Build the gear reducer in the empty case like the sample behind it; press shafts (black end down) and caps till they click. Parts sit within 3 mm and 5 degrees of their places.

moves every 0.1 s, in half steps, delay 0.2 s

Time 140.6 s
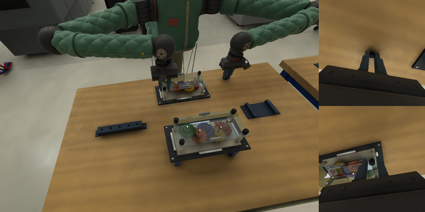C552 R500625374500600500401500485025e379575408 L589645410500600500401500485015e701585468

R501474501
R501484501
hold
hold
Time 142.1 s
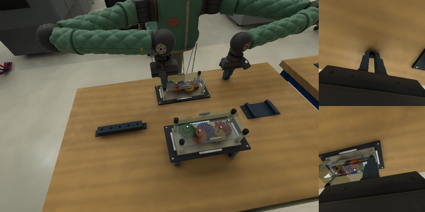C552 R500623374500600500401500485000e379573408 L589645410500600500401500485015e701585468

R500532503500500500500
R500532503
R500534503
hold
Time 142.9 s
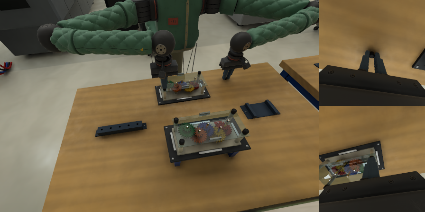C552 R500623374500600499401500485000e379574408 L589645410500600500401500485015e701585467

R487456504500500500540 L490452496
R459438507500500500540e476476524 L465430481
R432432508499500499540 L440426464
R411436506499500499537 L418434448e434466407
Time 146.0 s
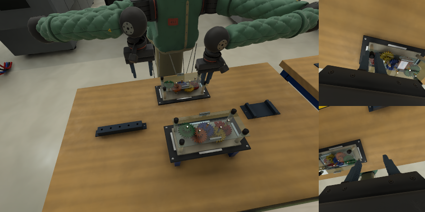C552 R477605374500600500401500485060e363570424 L550627381500600500401500485015e666575429

hold
L501504501
L501498501500500500510
L501496501
hold
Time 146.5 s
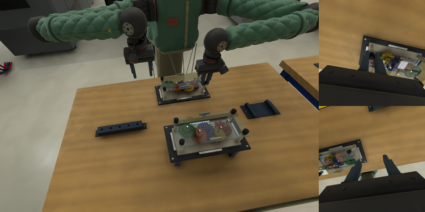C552 R477605374500600500401500485060e363570424 L550627381500600500401500485015e666575429

hold
L501494504
L501486504
L500476503
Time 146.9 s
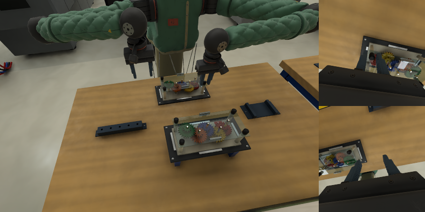C552 R477605374500600500401500485060e363570424 L550627381500600500401500485025e666574429

L500472503
L501476501
L503486503
hold
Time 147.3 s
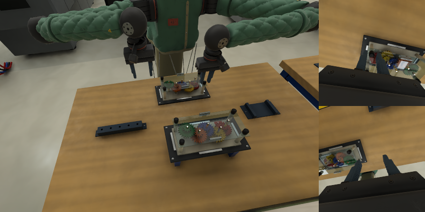C552 R477605374500600500401500485060e363570424 L549623381500600500401500485025e666572429

hold
L501498501500500500475
hold
hold
hold
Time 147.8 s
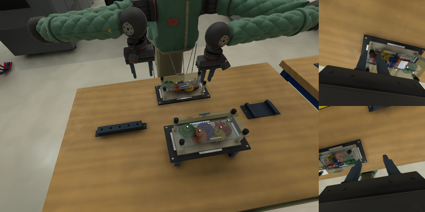C552 R477605374500600500401500485060e363570424 L550622381500600500401500485021e666572429

hold
hold
hold
L501504504
L500512506
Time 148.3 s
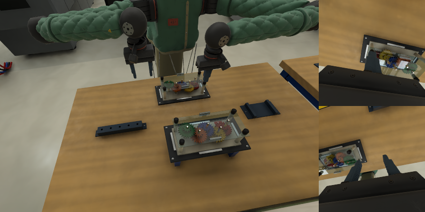C552 R477605374500600500401500485060e363570424 L550622381500600500401500485000e666572429

L500518506
L500522503e494514494
L500530503500498500500e494516494
L500534503
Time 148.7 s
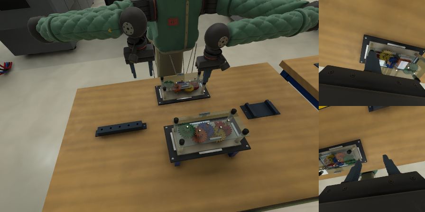C552 R477604375500600500401500485060e363569424 L549623381500600499401500485000e666573429

hold
hold
L500518503
L503500503
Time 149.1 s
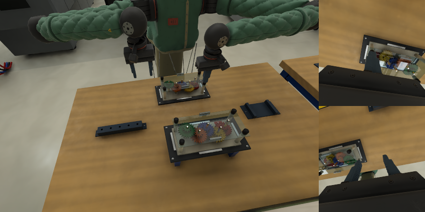C552 R477605374500600500401500485060e363570424 L550623381500600499401500484000e666572429

L504480504
L513458507499500501540
L538436522499500501540
L563430533500500500540
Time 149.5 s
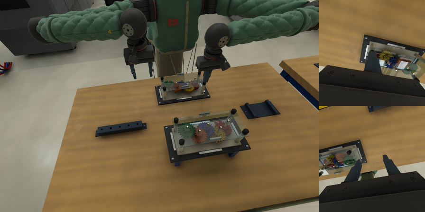C552 R477605374500600500401500485060e363570424 L550620381500600500401500484001e667571430

L580434539500500500537e556474554
L579446538
L568458529
L545476520
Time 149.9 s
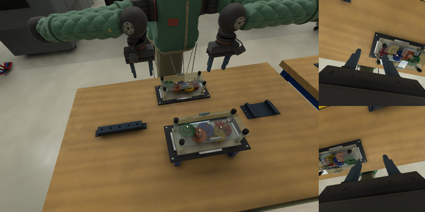C552 R477604375500600500401500485060e363570424 L565607388500600499401500485060e678565441

L524490510
L508496506
hold
hold
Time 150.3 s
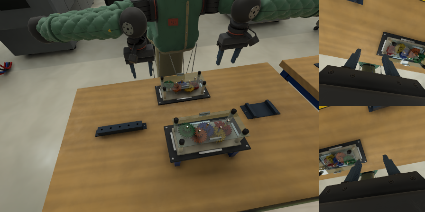C552 R477605374500600500401500485060e363570425 L570604390500600500401500485060e683565446

hold
hold
L503498503
hold
hold
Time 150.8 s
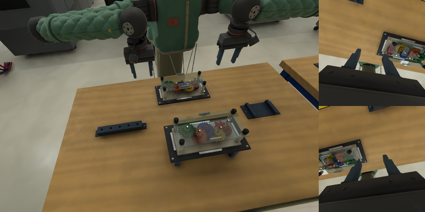C552 R477605374500600500401500485060e363570424 L571604391500600500401500485060e683565446

L501498504
hold
hold
hold
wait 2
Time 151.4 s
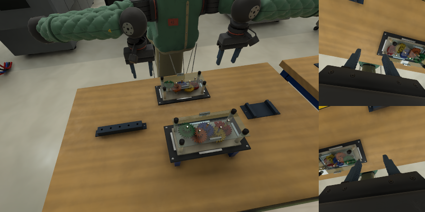C552 R477605374500600500401500485060e363570425 L571604391500600500401500485060e683565446

hold
hold
hold
hold
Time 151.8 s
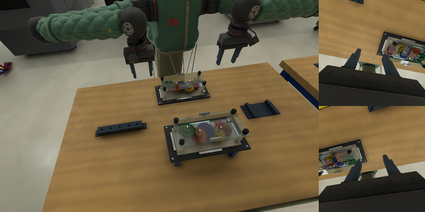C552 R477605374500600500401500485060e363570425 L571604391500600500401500485060e683565446

hold
hold
hold
hold
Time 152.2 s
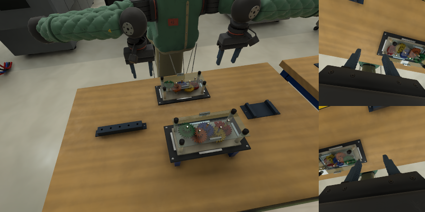C552 R477605374500600500401500485060e363570425 L571604391500600500401500485060e683565446

done
